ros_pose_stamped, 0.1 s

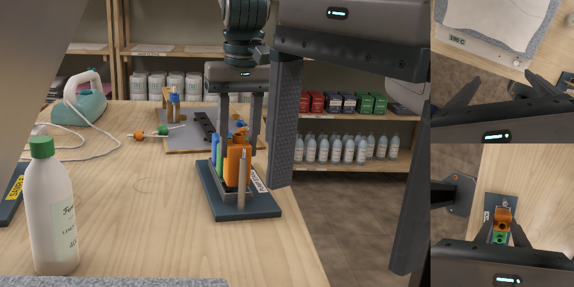R 491 152 979, 0 0 -100, 98 18 0, 45. L 443 599 1110, 0 0 -100, 50 -86 0, 128. Base. Camera 545 895 1278, -1 -93 -36, -100 0 3
right_pose: {position: {x: 0.4909, y: 0.1517, z: 0.9786}, orientation: {x: 0.639, y: 0.769, z: -0.001, w: 0.002}}
right_gripper: {position: 0.0452}
left_pose: {position: {x: 0.4433, y: 0.5986, z: 1.1098}, orientation: {x: 0.965, y: 0.261, z: 0.000, w: 0.000}}
left_gripper: {position: 0.1280}
base: {forward: 0.0000, left: 0.0000, turn_left: 0.000}

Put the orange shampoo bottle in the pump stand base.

right_pose: {position: {x: 0.4911, y: 0.1511, z: 0.9763}, orientation: {x: 0.639, y: 0.769, z: -0.002, w: 0.001}}
right_gripper: {position: 0.0413}
left_pose: {position: {x: 0.4435, y: 0.5984, z: 1.1098}, orientation: {x: 0.965, y: 0.261, z: 0.000, w: 0.000}}
